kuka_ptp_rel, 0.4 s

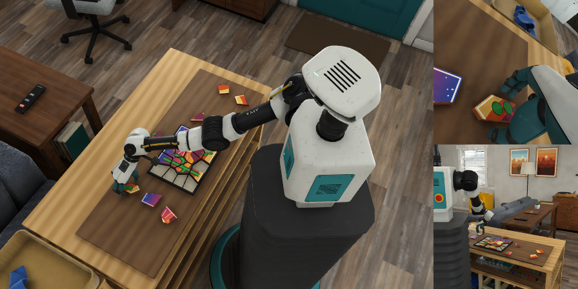R joints 42 4 36 38 -58 -66, 597 -181 38, 2 2 -100, 66 75 2, 58, tips 15 10 125, 24 83 126, 6 82 126, -10 40 66, -21 39 59. Torso joints 449. Base. Camera 299 522 1428, -3 -54 -84, -100 4 2

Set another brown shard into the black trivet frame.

PTP_REL {A1 2.57, A2 0.02, A3 -6.16, A4 1.46, A5 2.74, A6 -2.84}
GRIP(44.9)
SET_thumb({thumb_x 0.1, thumb_y 4.1, thumb_z 0.0})
SET_index({index_x 0.0, index_y -6.4, index_z 0.0})
SET_middle({middle_x 0.0, middle_y -6.4, middle_z 0.0})
